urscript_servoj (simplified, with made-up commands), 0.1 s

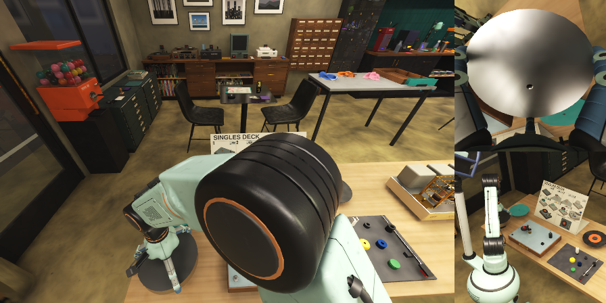R joints -48 29 102 -9 44 28, 316 373 70, 0 0 -100, 90 44 -1, 142, tips 0 -95 137, 82 48 137, -83 48 137. Torso joints 268. Base. Camera 60 205 681, 79 -5 -61, -6 -100 0
servoj([-0.8437, 0.5113, 1.7841, -0.1561, 0.7613, 0.4953])
rq_move(0)
set_thumb([0.000, -0.095, 0.137])
set_index([0.082, 0.048, 0.137])
set_middle([-0.083, 0.048, 0.137])
set_torso([0.268])
set_base([0.000, 0.000, 0.0000])

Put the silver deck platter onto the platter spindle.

servoj([-0.8425, 0.4742, 1.7794, -0.1486, 0.8038, 0.4848])
set_thumb([0.000, -0.057, 0.148])
set_index([0.034, 0.018, 0.148])
set_middle([-0.034, 0.016, 0.148])
set_base([0.000, 0.000, 0.0001])
